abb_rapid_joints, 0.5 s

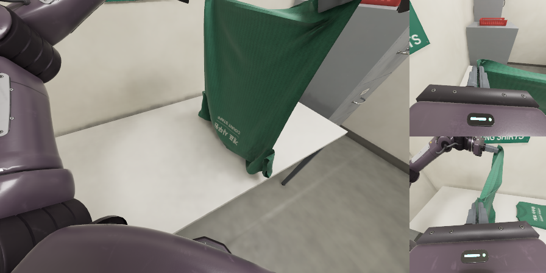R joints 137 56 -92 101 -46 37 -69, 501 -71 589, 40 81 -44, 90 -44 0, 3. L joints 125 40 -106 56 -29 27 -84, 778 224 586, 80 -55 -24, -58 -81 -10, 3. Torso joints 705. Base. Head 18 48. Camera 131 25 614, 63 21 -75, 31 -95 0
T_ROB_R: MoveAbsJ [137.4,56.1,-91.7,101.2,-46.2,36.9,-69.4], vmax, fine, tool0;
T_ROB_R: g_MoveTo 3.5;
T_ROB_L: MoveAbsJ [125.1,39.7,-105.5,56.1,-29.2,27.4,-83.9], vmax, fine, tool0;
T_ROB_L: g_MoveTo 3.4;
Set_torso [705.0];
Set_base [0.0,0.0,0.0];
Set_head [18.1,48.0];

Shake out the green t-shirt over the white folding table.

T_ROB_R: MoveAbsJ [137.1,56.5,-91.1,103.4,-45.7,35.6,-68.1], vmax, fine, tool0;
T_ROB_R: g_MoveTo 5.8;
T_ROB_L: MoveAbsJ [125.3,41.9,-105.6,58.5,-29.3,27.2,-84.4], vmax, fine, tool0;
T_ROB_L: g_MoveTo 5.8;
